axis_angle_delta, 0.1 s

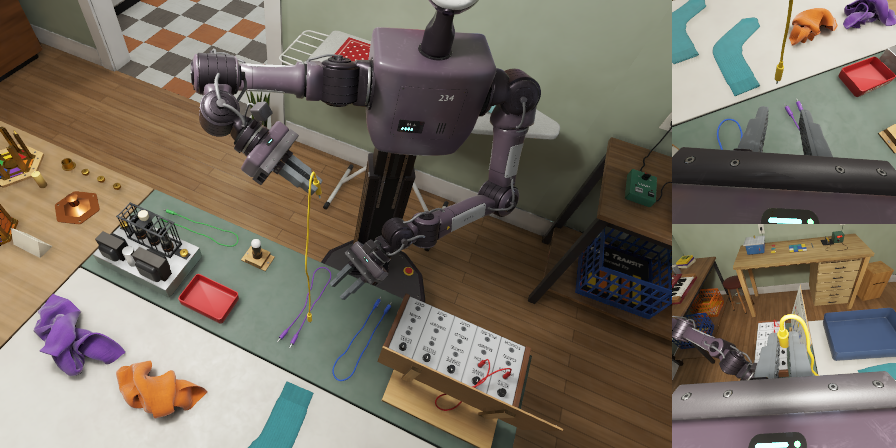R 457 -276 636, 38 82 -42, 91 -42 0, 10. L 445 -193 216, 47 -67 -57, -82 -58 0, 34. Base. Camera 1021 -272 1277, -59 5 -80, 0 100 7

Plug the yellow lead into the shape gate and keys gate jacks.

right position: -0.2 0.0 0.2; rotation: -0.24 -0.93 -0.27 0.1; gripper: 0.0
left position: -0.1 0.0 0.0
base: 0.0 0.0 0.0
